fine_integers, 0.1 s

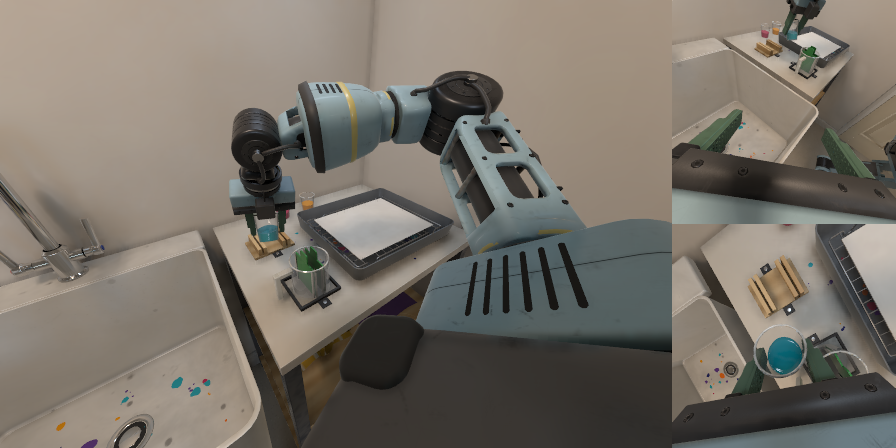R 536 -346 140, 29 -18 -94, -63 -78 -5, 49. L 448 86 165, 14 -86 -50, -99 -17 1, 110. Base. Head -58 32. Camera 186 -76 405, 46 -72 -52, -84 -54 0
53640,-34615,14027,28506,-10245,5262,4871,44771,8594,16493,17346,-14583,9926,11000,0,0,0,-10046,5524

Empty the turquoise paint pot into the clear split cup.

48427,-32961,14967,28346,-11595,3474,4626,44783,8601,16491,17354,-14584,9927,11000,-2,-3,0,-10025,5534
